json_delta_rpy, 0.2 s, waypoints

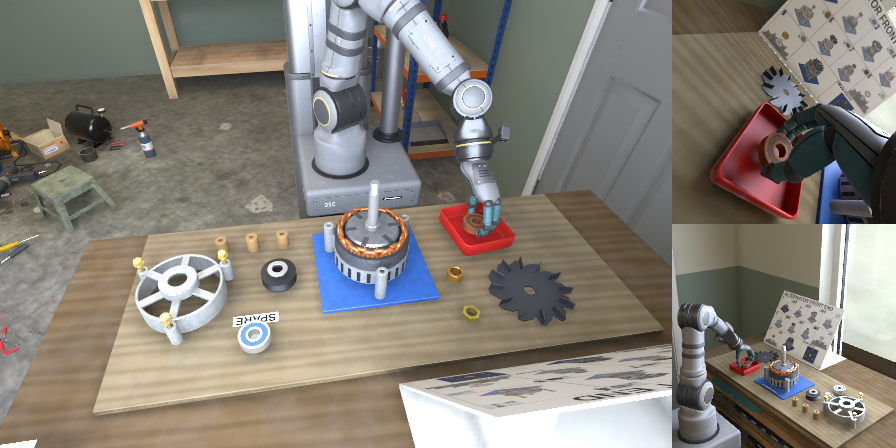R 412 206 42, 0 0 -100, 100 0 0, 40, tips 12 12 105, 20 64 106, 5 65 105. Base. Camera 913 -127 527, -74 10 -67, 14 99 -1

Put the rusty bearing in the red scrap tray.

{"arm": {"position": {"x": -0.4, "y": -0.7, "z": -11.7}, "grip": 0.31, "thumb": {"thumb_x": 1.6, "thumb_y": 14.0, "thumb_z": -2.2}, "index": {"index_x": -0.8, "index_y": -8.2, "index_z": -1.2}, "middle": {"middle_x": 1.0, "middle_y": -7.0, "middle_z": -1.0}}, "base": {"forward": -0.1, "left": -0.1, "turn_left": 0.0}}
